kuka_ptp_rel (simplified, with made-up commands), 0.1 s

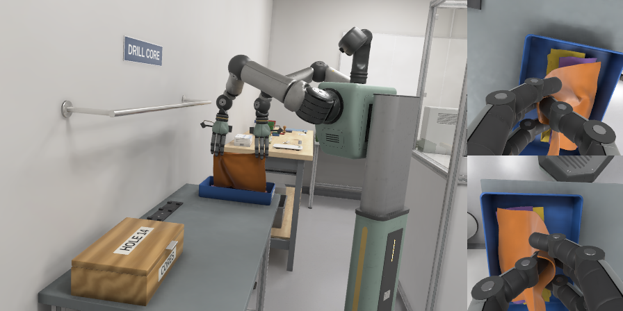R joints 117 -1 -117 90 -63 32 48, 484 46 215, -10 0 -99, -68 73 7, 0, tips 0 -5 144, 23 -6 144, 0 10 150, -23 -5 144. L joints 114 15 -129 74 -70 28 -82, 636 191 213, 0 10 -99, 69 -72 -8, 0, tips 0 3 144, 23 7 143, 0 -12 150, -23 2 144. Torso joints 783. Base. Camera -808 1428 534, 72 -67 -17, -67 -74 7

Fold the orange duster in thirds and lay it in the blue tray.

R: PTP_REL {A1 0.23, A2 -0.39, A3 -0.06, A4 0.06, A5 -0.11, A6 -0.15, A7 -0.18}
L: PTP_REL {A1 0.06, A2 0.09, A3 -0.08, A4 0.10, A5 0.11, A6 0.04, A7 -0.49}
